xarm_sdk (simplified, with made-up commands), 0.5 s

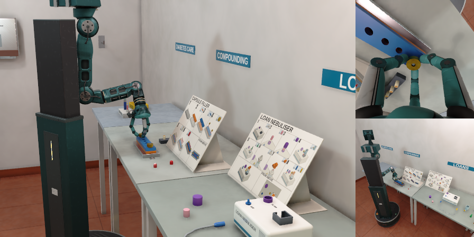R 233 -208 63, 0 0 -100, 45 89 0, 29, tips 0 -25 151, 19 11 151, -19 11 151. Base. Camera -1305 -1664 655, 76 60 -23, 62 -78 0
arm.set_servo_cartesian([233.2, -208.3, 63.4, 179.9, 0.0, 153.2])
arm.set_gripper_position(168)
arm.move_thumb(0.0, -24.9, 151.5)
arm.move_index(18.7, 10.8, 150.8)
arm.move_middle(-19.3, 11.2, 151.2)
base.move(0.0, 0.0, 0.0)

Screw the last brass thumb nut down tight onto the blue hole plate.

arm.set_servo_cartesian([232.5, -180.2, 66.3, 179.9, -0.1, 152.8])
arm.set_gripper_position(477)
arm.move_thumb(0.0, -52.7, 152.6)
arm.move_index(44.9, 25.5, 152.7)
arm.move_middle(-44.3, 25.8, 152.4)
